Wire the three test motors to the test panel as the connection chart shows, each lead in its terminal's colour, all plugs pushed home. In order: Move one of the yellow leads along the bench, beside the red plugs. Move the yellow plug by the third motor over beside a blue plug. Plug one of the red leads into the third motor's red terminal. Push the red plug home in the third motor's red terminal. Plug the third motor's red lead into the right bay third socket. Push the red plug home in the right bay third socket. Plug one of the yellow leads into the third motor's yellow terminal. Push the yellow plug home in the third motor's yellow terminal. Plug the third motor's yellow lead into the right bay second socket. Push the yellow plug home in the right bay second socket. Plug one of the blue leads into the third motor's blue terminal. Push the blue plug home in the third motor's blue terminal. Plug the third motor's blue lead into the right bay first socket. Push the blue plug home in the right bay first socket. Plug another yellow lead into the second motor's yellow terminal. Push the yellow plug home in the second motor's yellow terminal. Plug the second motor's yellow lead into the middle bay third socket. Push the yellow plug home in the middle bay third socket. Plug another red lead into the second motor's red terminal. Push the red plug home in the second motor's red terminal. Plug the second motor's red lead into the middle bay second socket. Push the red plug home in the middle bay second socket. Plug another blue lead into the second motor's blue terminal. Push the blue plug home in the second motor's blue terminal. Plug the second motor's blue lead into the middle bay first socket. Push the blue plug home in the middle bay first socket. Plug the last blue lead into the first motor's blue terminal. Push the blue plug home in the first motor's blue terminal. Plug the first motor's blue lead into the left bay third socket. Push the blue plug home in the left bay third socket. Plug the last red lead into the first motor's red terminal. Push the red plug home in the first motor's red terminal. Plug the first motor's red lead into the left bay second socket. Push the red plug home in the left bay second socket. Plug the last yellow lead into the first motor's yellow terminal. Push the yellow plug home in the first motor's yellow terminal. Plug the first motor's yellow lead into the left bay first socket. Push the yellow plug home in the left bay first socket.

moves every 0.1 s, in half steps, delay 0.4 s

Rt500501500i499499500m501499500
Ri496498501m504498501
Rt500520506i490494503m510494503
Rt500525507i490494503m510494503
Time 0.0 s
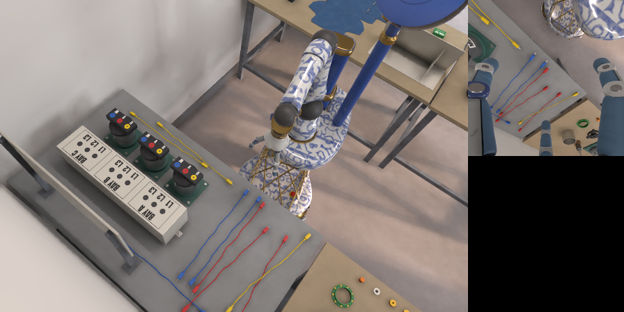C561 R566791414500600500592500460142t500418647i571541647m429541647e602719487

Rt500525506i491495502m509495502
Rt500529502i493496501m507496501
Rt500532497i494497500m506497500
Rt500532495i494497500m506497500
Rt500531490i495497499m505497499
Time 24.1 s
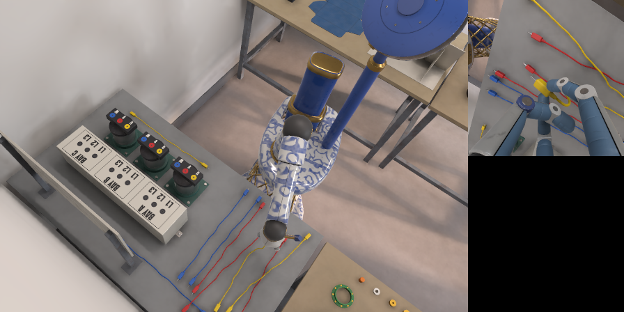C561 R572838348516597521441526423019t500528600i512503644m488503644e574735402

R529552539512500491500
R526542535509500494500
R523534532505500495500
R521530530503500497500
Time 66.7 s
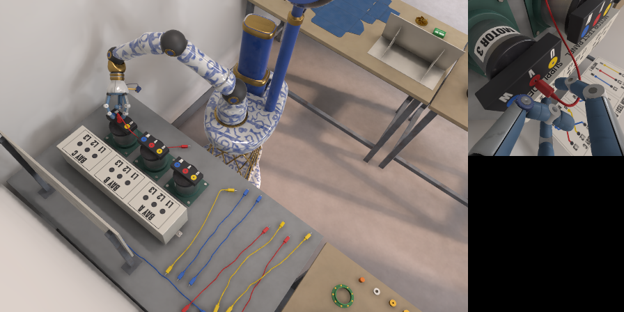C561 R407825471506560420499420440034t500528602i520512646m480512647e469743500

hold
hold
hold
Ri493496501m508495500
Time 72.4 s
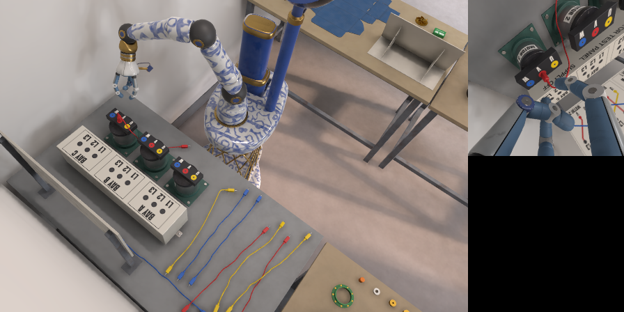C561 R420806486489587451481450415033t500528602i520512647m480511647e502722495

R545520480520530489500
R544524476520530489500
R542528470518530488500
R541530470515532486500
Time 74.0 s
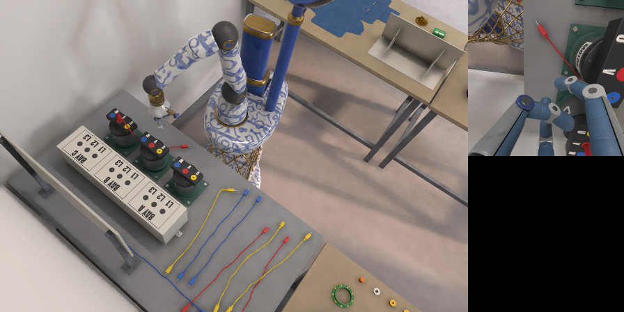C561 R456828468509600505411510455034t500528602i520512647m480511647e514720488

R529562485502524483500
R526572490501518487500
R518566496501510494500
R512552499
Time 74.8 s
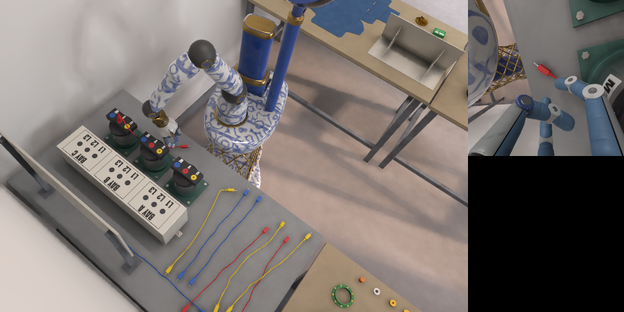C561 R469852461534594505407535490034t500528602i520512647m480511647e495729473

R512512499
R523526501498500500500
R525534503
R519532504
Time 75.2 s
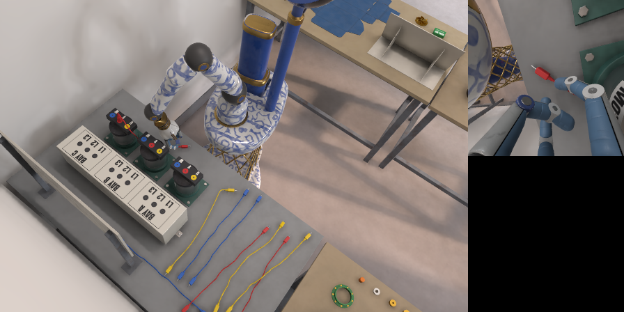C561 R470856461534594504407534490033t500528602i520512647m480511647e493730472

R515530501
R510526500
hold
R500504502
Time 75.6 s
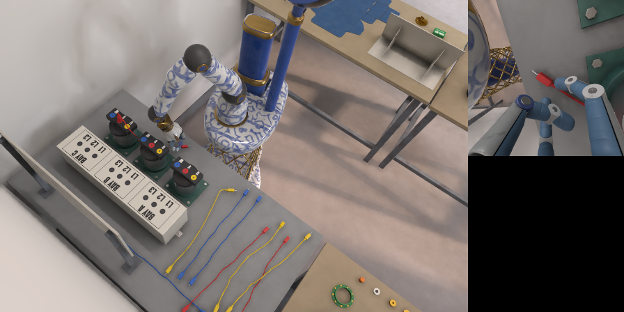C561 R474860461534594503407534489034t500528602i520512647m480511647e492731471

hold
Ri499500500m500501500
Ri492496500m508496500
Ri489494498m511494497
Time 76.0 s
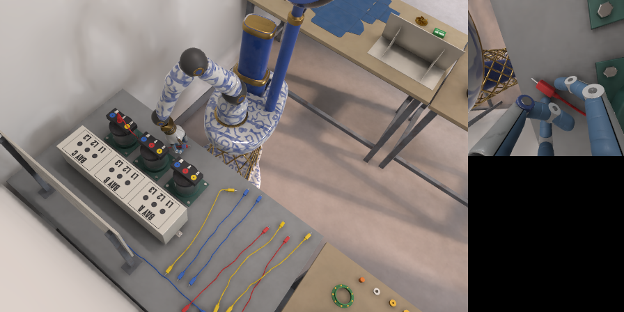C561 R476865461534594503407534489033t500528602i520511646m480511647e489733469

Ri491495498
Rm506497498
Ri496500499m504499499
Rm504500499
hold
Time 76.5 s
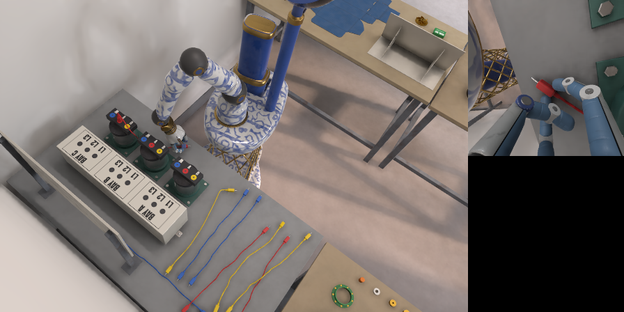C561 R476866462534594503407534489023t500528602i514508646m487507646e489733469

Ri496499499
hold
Rt500500499
hold
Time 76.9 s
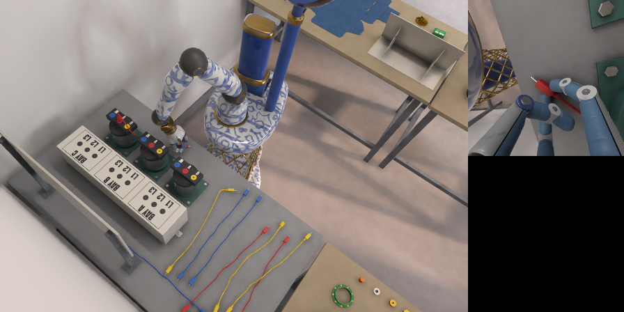C561 R476866462534594503407534489023t500528602i514507646m487506646e489733469

hold
Rt500500501i485492491m515492491
hold
Ri486494492m514494492
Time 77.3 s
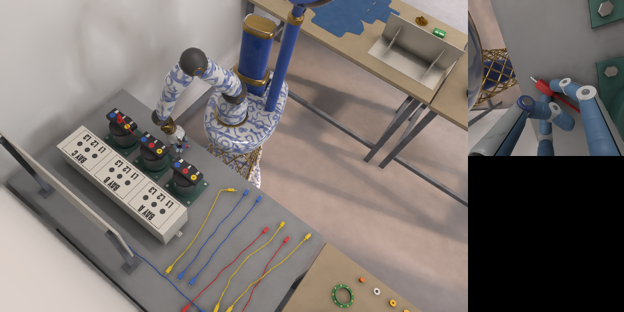C561 R476866462534594503407534489023t500528602i514507647m487506646e489733469

Ri486499494m513499494
hold
Rt500500498
Rt500500497
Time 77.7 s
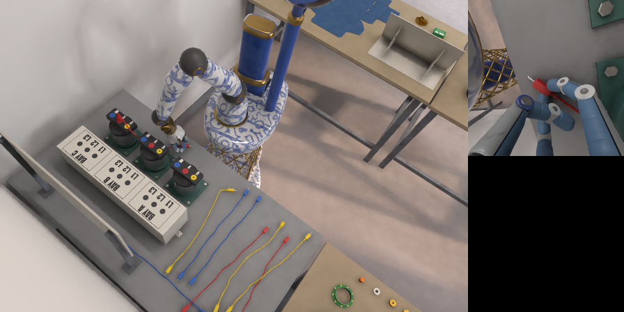C561 R476866462534594503407534489019t500528602i513502645m488501644e489733469

hold
hold
hold
R496474499500500502500
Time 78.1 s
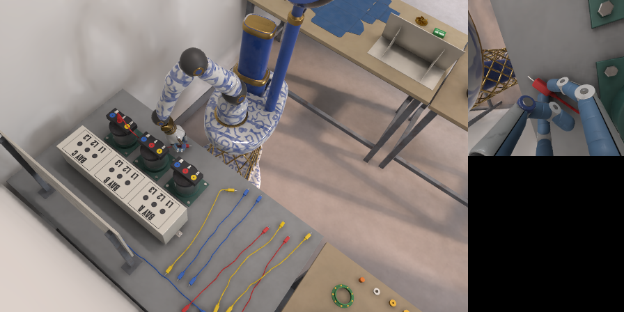C561 R476866462534594503407534489019t500528602i513503645m488502644e489733469

R487448499499500504500
R480426502498506511500
R471416507499512515500
R461408511500520518500
R454404514500524520500
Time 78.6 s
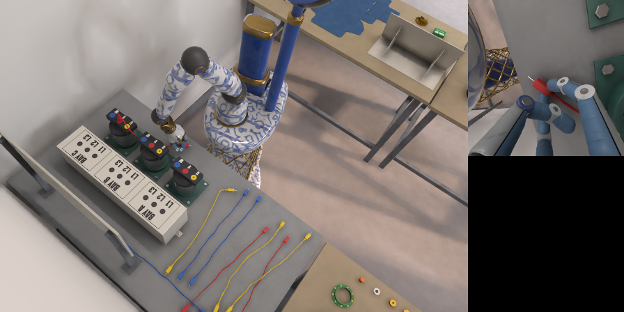C561 R475862462533594503406533489019t500528600i513503645m488502644e490732470

R450402515501526522500
R450400515503526524500
R450400513503526524500
R450400513505526523500
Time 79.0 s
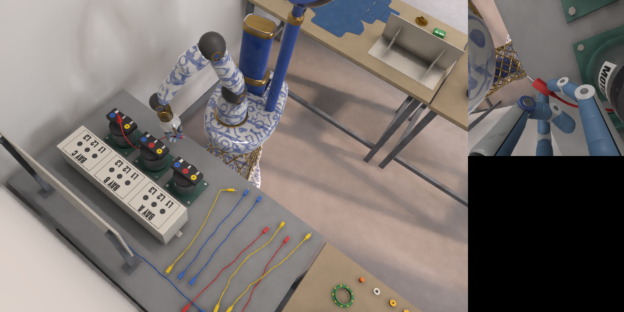C561 R467842464520598499402520501019t500528600i513503645m488502644e508722482

R450402513507528523500
R450402513507528523500
R448400514507526523500
R448400514509526523500
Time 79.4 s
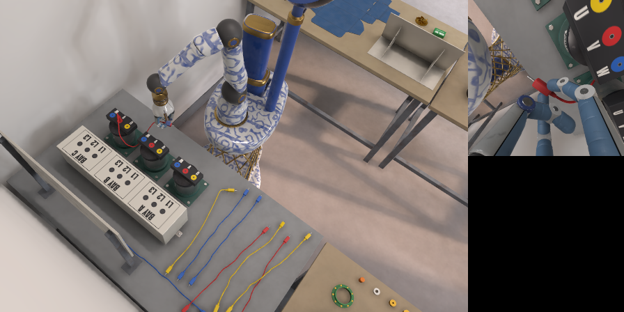C561 R456821467502600499402502520019t500528600i513503645m488502644e521718493

R450400513511526522500
R449402511513526522500
R447402512513526522500
R445402512513528520500
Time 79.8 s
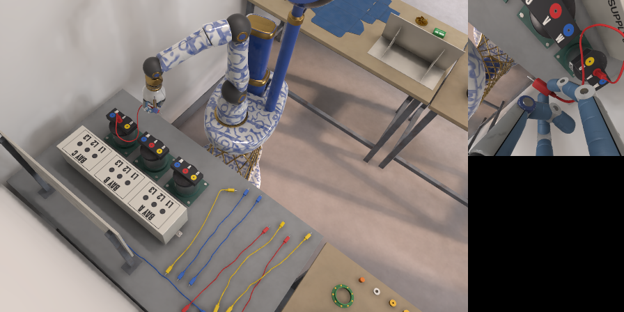C561 R445800470486599505409486538019t500528600i513503645m488502644e526718498

R443406509515528521500
R437414504517528523500
R429432495520526524500
R419454487522524524500
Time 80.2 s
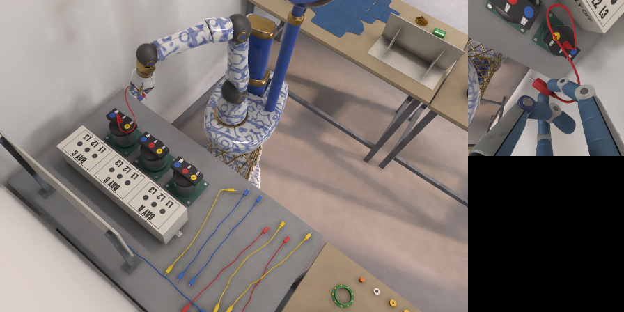C561 R434779473474595517421469553019t500528600i513503645m488502644e524718496

R410486475524520523500
R404514464526518523500
R406540455526512523500
R413560452523508519500
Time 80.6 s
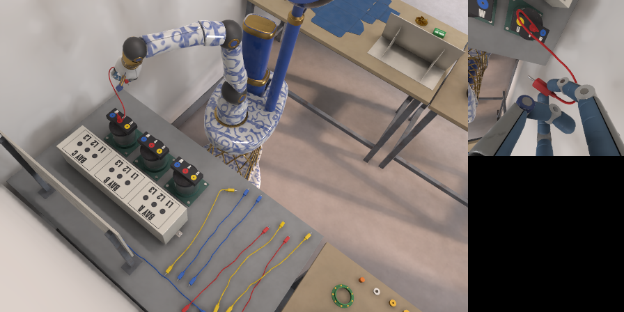C561 R419764474465587534438451561019t500528600i513503645m488502644e514720487

R419570450520504518500
R423574450520502518500
R427578449520500518500
R431580448518500516500
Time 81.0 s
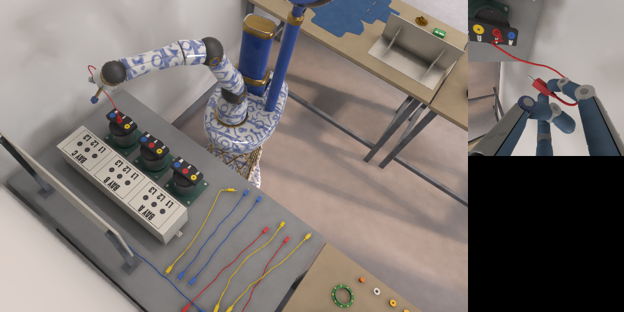C561 R400770466458574552453433557019t500528600i513503645m488502644e499728471

R435584447518498516500
R441588446520494516500
R448592444520490516500
R455594445518490518500
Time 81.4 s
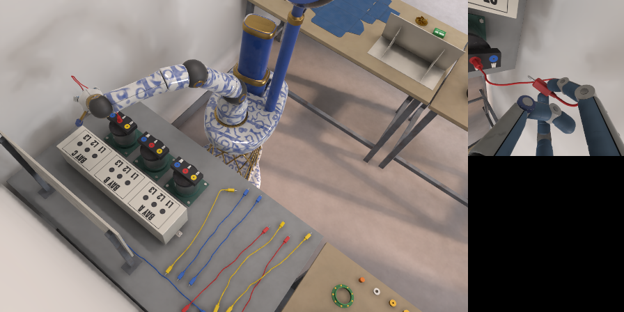C561 R385785456452561563462421548019t500528600i513503645m488502644e486742456

R462594447518490516500
R469592454518490515500
R481580471513492513500
R491562488510494510500
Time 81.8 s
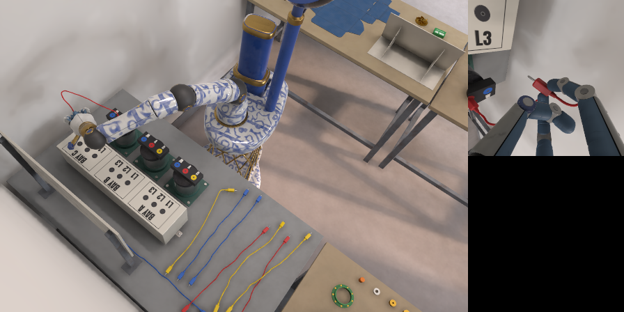C561 R375800447444548568469412537019t500528600i513503645m488502644e479756447

R499534496
R500512498
R500502500500500502500
hold
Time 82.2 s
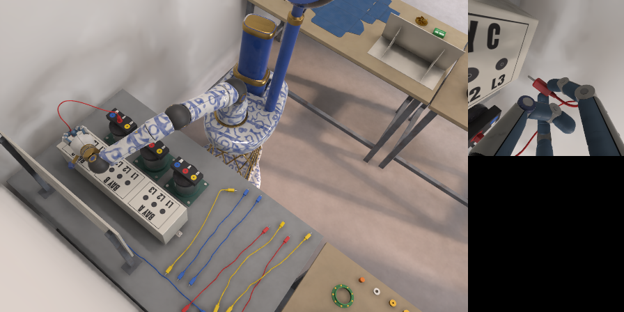C561 R369817439437535569477406526019t500528600i513503645m488502644e475774438

hold
hold
R508506498500494498500
R513514495502488498500e518470498
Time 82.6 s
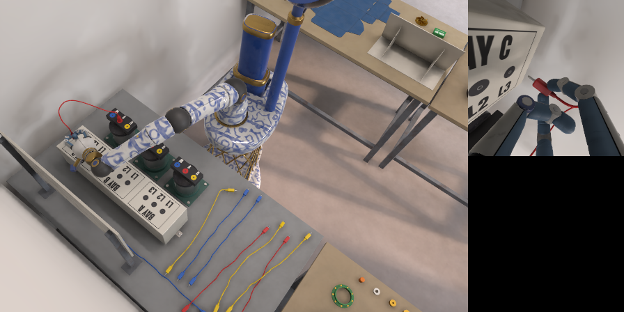C561 R369820439436532570478405524019t500528600i513503645m488502644e475777437

R517516494502488498500
R515516495500490498500
R510516498500494498500
R504516499
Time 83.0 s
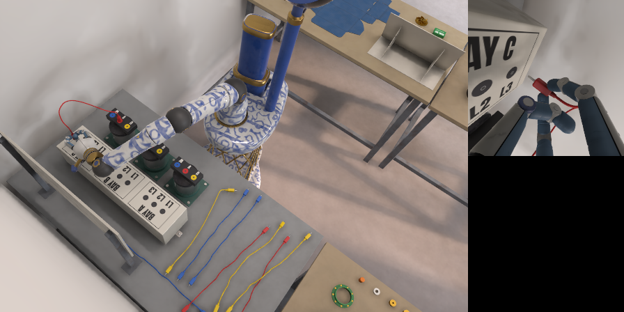C561 R370822438433532567476405522019t500528600i513503645m488502644e477774436

R500518500
R500516500
R500516500
R500516500
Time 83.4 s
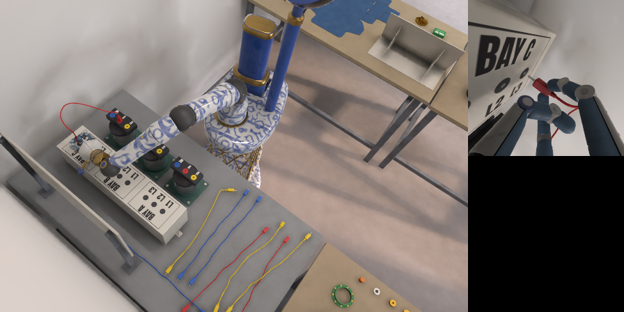C561 R372825438430533564474406521019t500528600i513503645m488502644e480772436

hold
R500506500
R500500500
hold
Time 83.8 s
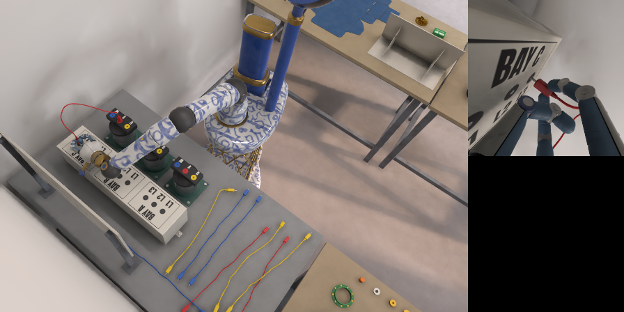C561 R372828438430533564475406521020t500528600i513505646m488504645e479773435

hold
hold
Rt500500501i504503499m496503499
Rt500500502i507504499m493504499
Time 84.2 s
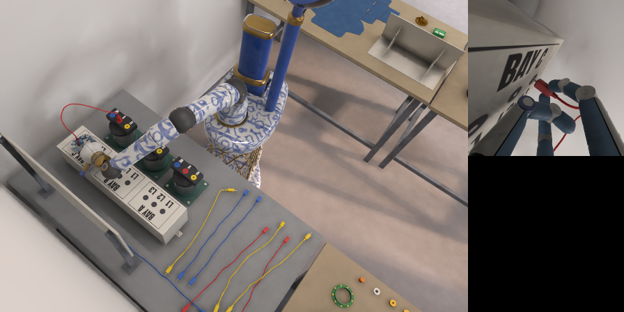C561 R372828438430533564474406521020t500528600i513505646m488504645e479773435

Rt500500503i507504499
Rt500500502i508504500m493504499
Rt500500498i504503501m494505501
Ri501502501m498503502
Ri499501502m500502503
Ri498500501
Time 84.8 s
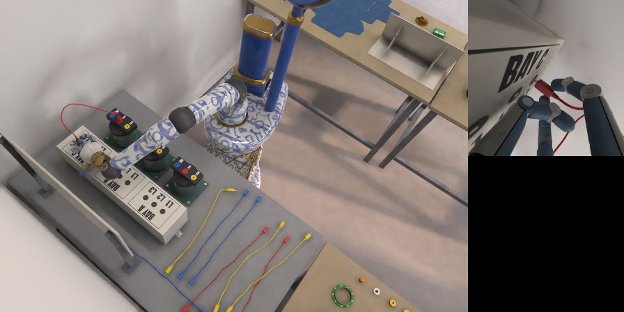C561 R372829438431533564474406521028t500528602i518508645m483507644e479774435

hold
Rt500500501i499500500
hold
Rt500500502
Rt500500502
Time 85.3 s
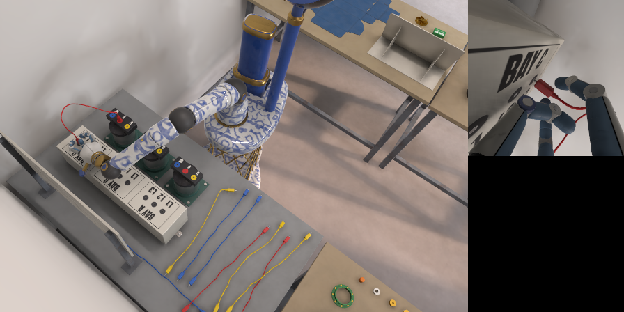C561 R372829438430533564474406521033t500528600i520511646m480511646e479774435

R498498502495500495500
R498494502490500492500
R498490502487500489500
R500490500487500487500
R498492502486500485500
R498492502487500487500
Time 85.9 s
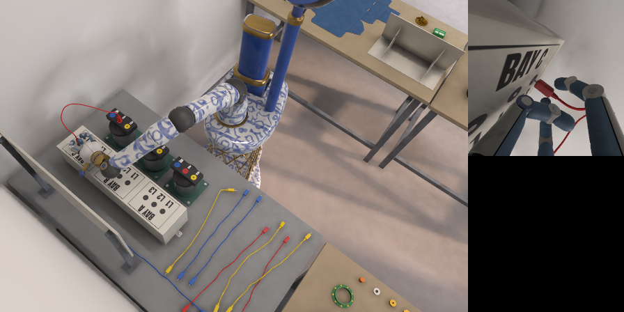C561 R372828438432537563472407524033t500528602i520511646m480511646e479772436

R498492502485500487500
R498490502485500487500
R499492504487500487500
R498494502489500488500
